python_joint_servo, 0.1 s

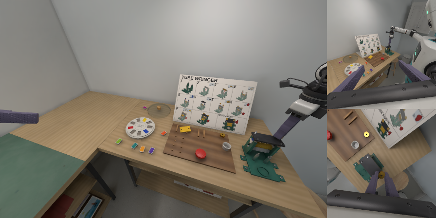R joints 104 59 -100 74 -84 95 -19, 516 -444 138, 0 0 -100, 55 -83 0, 23. L joints -29 56 83 127 -39 91 -12, 261 299 341, 44 -82 -38, -80 -54 25, 128. Torso joints 304. Base. Camera 157 9 489, 81 9 -58, 11 -99 0
right.servo_j([1.823, 1.034, -1.737, 1.287, -1.466, 1.653, -0.338])
right.gripper.move(0.023)
left.servo_j([-0.505, 0.985, 1.451, 2.221, -0.676, 1.580, -0.212])
left.gripper.move(0.128)
torso.move(0.304)
base.move(0.000, 0.000, 0.000)

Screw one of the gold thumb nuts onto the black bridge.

right.servo_j([1.843, 1.036, -1.771, 1.291, -1.448, 1.640, 0.113])
right.gripper.move(0.000)
